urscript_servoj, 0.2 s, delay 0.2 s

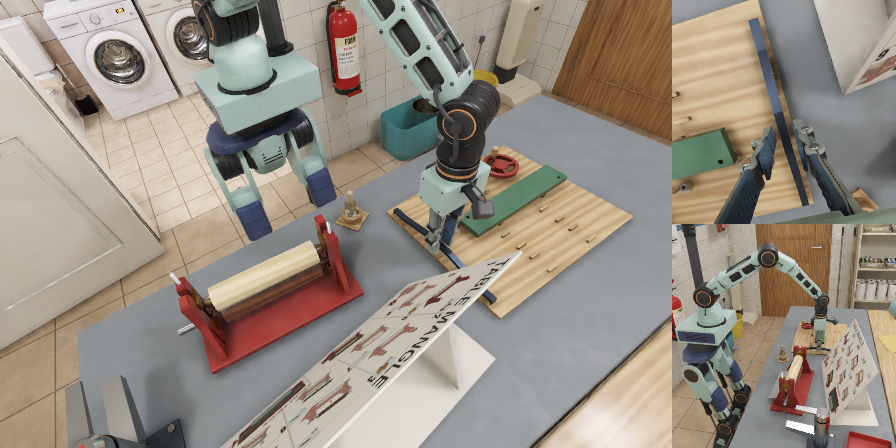R joints -8 54 11 84 -13 43 23, 580 145 872, 0 0 -100, 1 -100 0, 26. Torso joints 427. Base. Camera 848 -196 1407, -60 27 -75, 52 85 -11
servoj([-0.1352, 0.9414, 0.1874, 1.4741, -0.2274, 0.7484, 0.4091])
rq_move(206)
set_torso([0.427])
set_base([0.000, 0.000, 0.0000])

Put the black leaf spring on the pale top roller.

servoj([-0.1363, 0.9530, 0.1842, 1.4720, -0.2293, 0.7367, 0.4096])
rq_move(254)
